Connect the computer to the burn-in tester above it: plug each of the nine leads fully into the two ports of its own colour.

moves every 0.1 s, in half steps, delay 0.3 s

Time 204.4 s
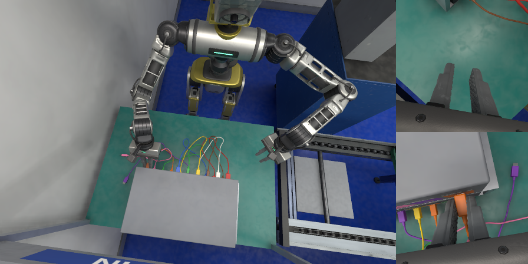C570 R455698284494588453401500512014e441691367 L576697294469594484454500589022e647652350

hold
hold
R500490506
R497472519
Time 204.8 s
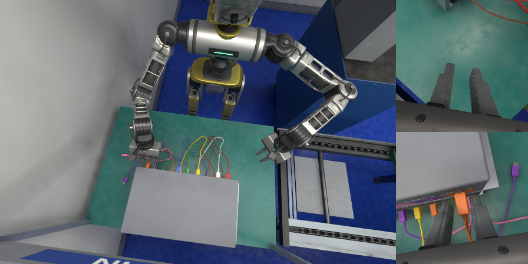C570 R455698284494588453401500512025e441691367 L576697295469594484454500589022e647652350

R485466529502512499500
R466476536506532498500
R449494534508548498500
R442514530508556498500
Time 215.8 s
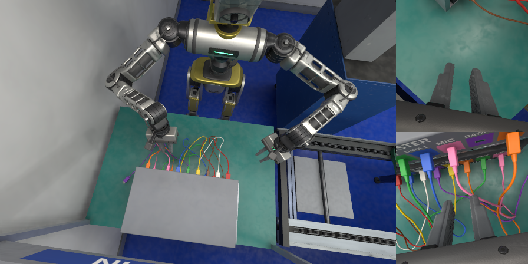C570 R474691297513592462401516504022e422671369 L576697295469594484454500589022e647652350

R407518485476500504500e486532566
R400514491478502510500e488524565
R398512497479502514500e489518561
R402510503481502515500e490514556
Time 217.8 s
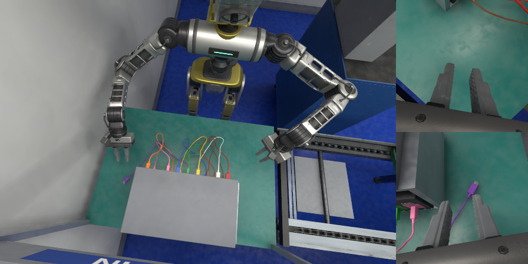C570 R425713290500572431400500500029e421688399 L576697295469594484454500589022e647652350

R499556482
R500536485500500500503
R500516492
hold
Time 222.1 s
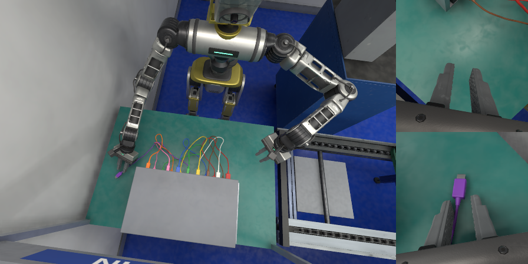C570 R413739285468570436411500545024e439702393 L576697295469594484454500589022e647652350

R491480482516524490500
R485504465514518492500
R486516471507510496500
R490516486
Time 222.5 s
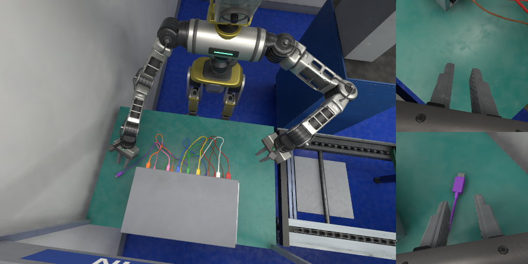C570 R415730290464575444416500554032e440702388 L576697295469594484454500589022e647652350

hold
hold
hold
Re488492501
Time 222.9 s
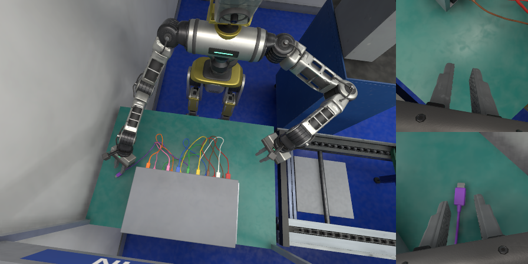C570 R412733284463579451420500560032e441700382 L576697295469594484454500589022e647652350

R499500498e466478503
Re452468504
Re452464504
Re453462502
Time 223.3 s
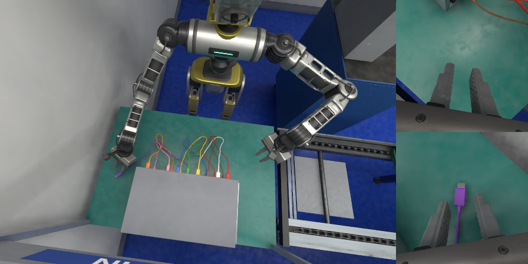C570 R412733284463579451420500560032e438698383 L576697295469594484454500589022e647652350

Re456460499
Re460460498
Re464458495
Re467458494
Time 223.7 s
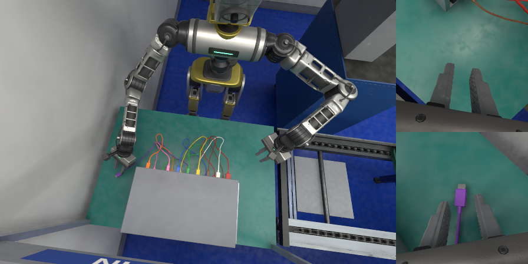C570 R412733284463579451420500560032e428690383 L576697295469594484454500589022e647652350

Re471458493
Re475458490
Re479458489
Re482460488
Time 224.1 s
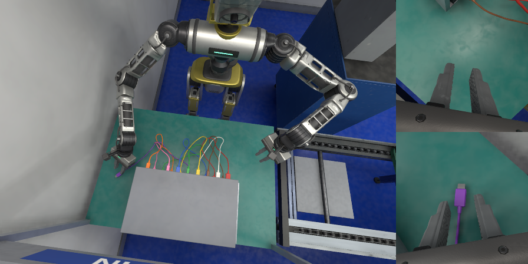C570 R412733284463579451420500560032e421681382 L576697295469594484454500589022e647652350

hold
hold
R500500500
hold
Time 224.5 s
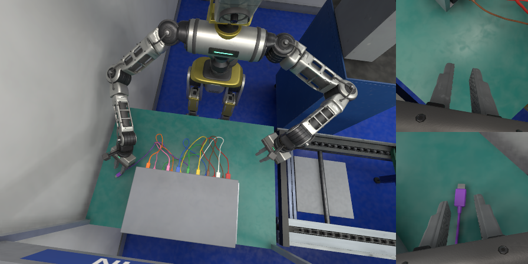C570 R412733284463579451420500560032e417674380 L576697295469594484454500589022e647652350

hold
R500500500505504497500
R499502498511508493500
R498502494513512488500
R498502494517514485500
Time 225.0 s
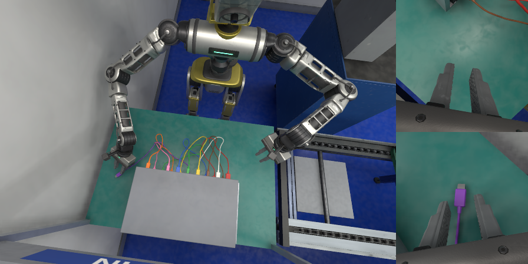C570 R412733284463580452420500561032e417674379 L576697295469594484454500589022e647652350

R498502492520516482500
R500504492520518480500
R500504494519518479500
R498506494518516481500
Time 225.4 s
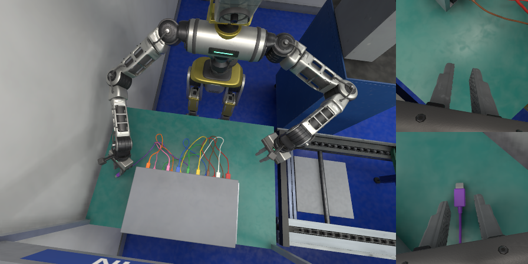C570 R412733283467587464426500567032e420673375 L576697295469594484454500589022e647652350

R498514492514514484500
R498524492511510487500
R496528493
R495528495
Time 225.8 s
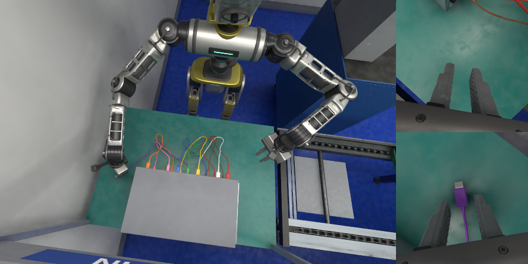C570 R411735281478596482436500577032e428672363 L576697295469594484454500589022e647652350

R495518497
hold
hold
R500498500500500500467
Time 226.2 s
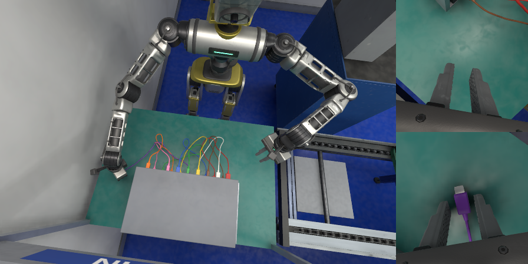C570 R411741280481597484437500578032e432672359 L576697295469594484454500589022e647652350

hold
hold
hold
hold
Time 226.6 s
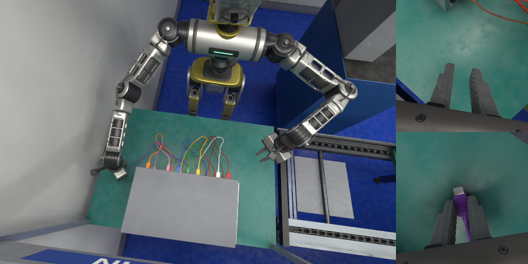C570 R410741280481597484437500578016e432672359 L576697295469594484454500589022e647652350

hold
R503476503
R506448507500498500500e468482519
R515422517500488500500
R525408526500478500500
R535404532500472500500
R544406536502470499500
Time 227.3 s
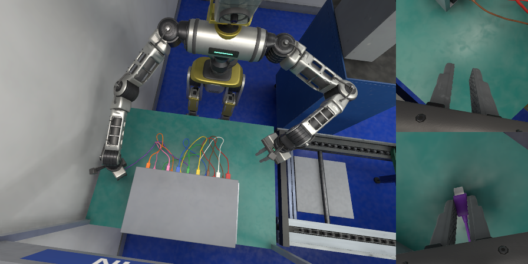C570 R411733281481597484436500577016e426669363 L576697295469594484454500589022e647652350

R555410537502470499500
R561414538502472499500
R571422535500472500500e481472515
R581430533500470500500e491480504
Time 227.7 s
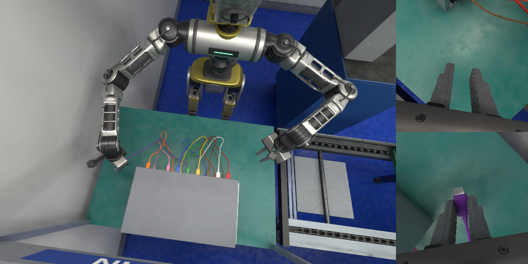C570 R420713288484597480422500562016e417664371 L576697295469594484454500589022e647652350

R590442528502470499500e502490491
R599454522501470498500e511494479
R608470509499470498500e520496466
R609486497500470500500e535506452
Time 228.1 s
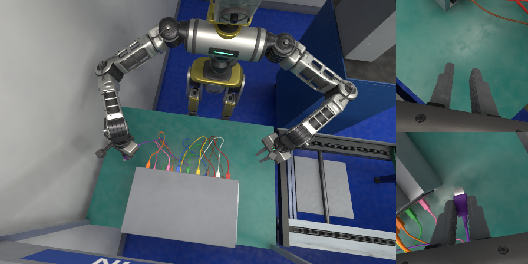C570 R436697296488597477410500544016e415660373 L576697295469594484454500589022e647652350

R597510475500472500500e544514447
R578528457500474500500
R547536457500482500500
R520532466499490498500
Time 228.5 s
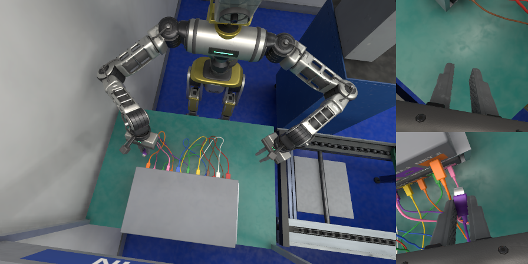C570 R458691297494597475403500523016e421661364 L576697295469594484454500589022e647652350

R504520483
hold
hold
hold
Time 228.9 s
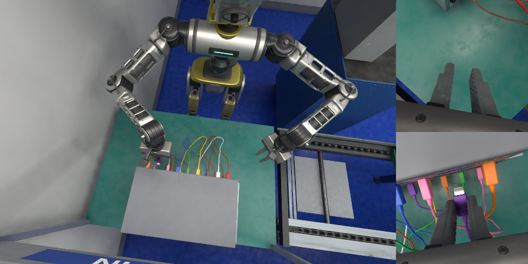C570 R467698289497597475401500512016e427663359 L576697295469594484454500589022e647652350

R496500491498500501500
R494500483496500501500
R495500483
R498500486
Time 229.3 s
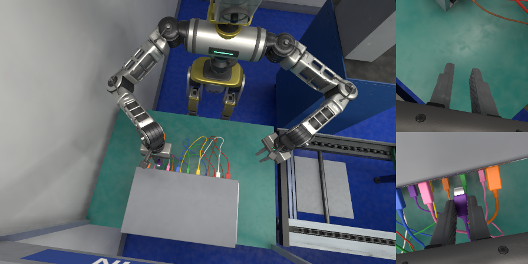C570 R467698288497597474401500511016e427664359 L576697295469594484454500589022e647652350

R500500485
R500498485
R498498484
R496500476
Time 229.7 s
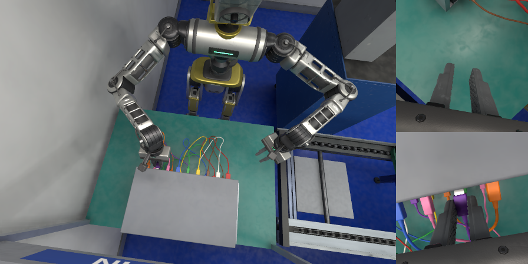C570 R466699285497596473401500512016e428663358 L576697295469594484454500589022e647652350

R496500470
R495500466
hold
hold
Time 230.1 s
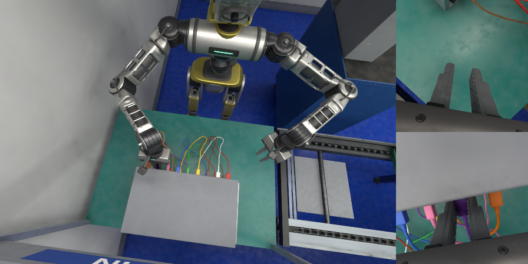C570 R466698283497597475401500511016e430663355 L576697295469594484454500589022e647652350

R496500486
R499500496
R499500502
R499500504
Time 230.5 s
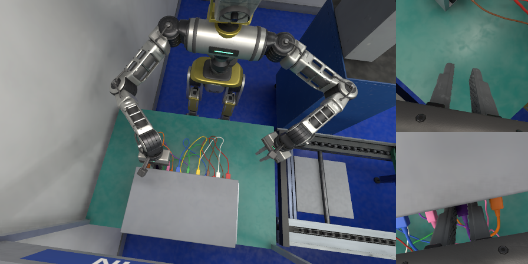C570 R466698282497597476401500511016e431663355 L576697295469594484454500589022e647652350

R501500504
hold
hold
R501498504500500500511
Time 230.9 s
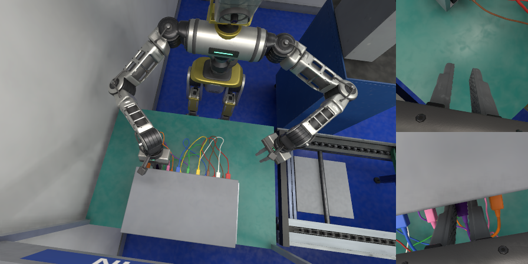C570 R466699283497596473401500511016e429663356 L576697294469594484454500589022e647652350

hold
hold
R499500502
R499490504 L500500500500500500540
R503470510 L500500500500500500540
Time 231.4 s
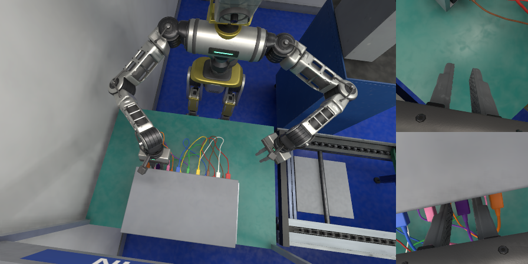C570 R466698283497596472401500511027e429663357 L576697295469594484454500589022e647652350

R507446521496502501500 L500500500500500500540
R515428533490502503500 L500500500500500500528
R524422545484500502540
R532424554482500503540e482476509
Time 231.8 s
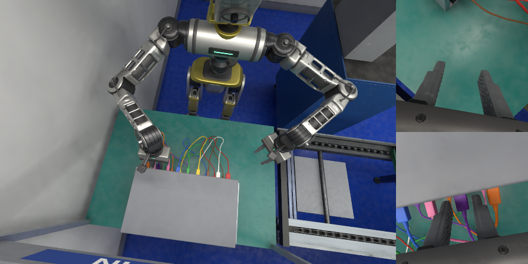C570 R466694285497596472401500512027e428661357 L576697295469594484454500589070e647652350

R538430558482502503540e481466507
R540436558482502503521e481448505
R534446551484502502500e483442505
R525462541488502501500e485452506
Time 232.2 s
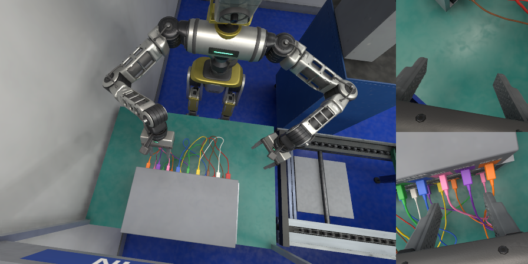C570 R472678295495592461401500512067e424656359 L576697295469594484455500589088e647652350

R517478525494500500500e496470501
R509490510e498482501
Re498496501
hold
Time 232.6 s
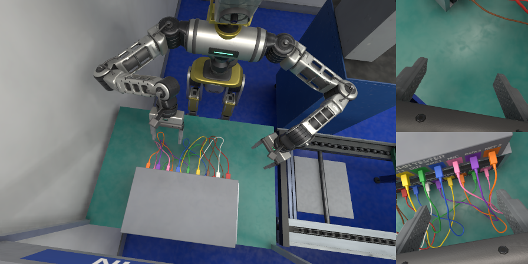C570 R479667305493587451401500514088e421646360 L576697295469594484454500589088e647652350

hold
hold
hold
hold
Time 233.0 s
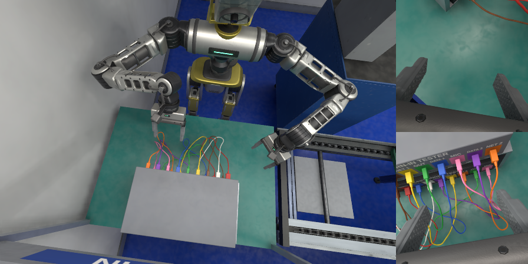C570 R479667306493587451401500513088e421645360 L576697295469594484455500589088e647652350

hold
hold
hold
hold
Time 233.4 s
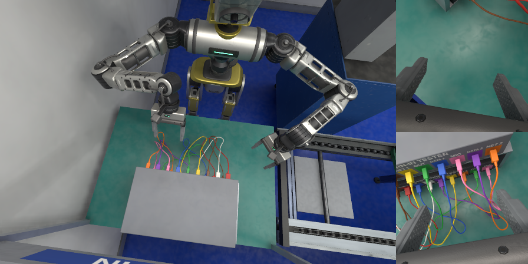C570 R479666306493587451401500513088e421645360 L576697295469594484454500589088e647652350

hold
hold
hold
hold
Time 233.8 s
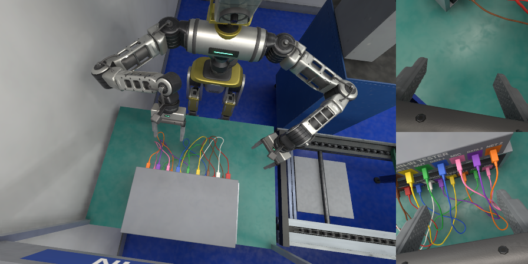C570 R479667306493587451401500513088e421645360 L576697295469594484454500589088e647652350

done
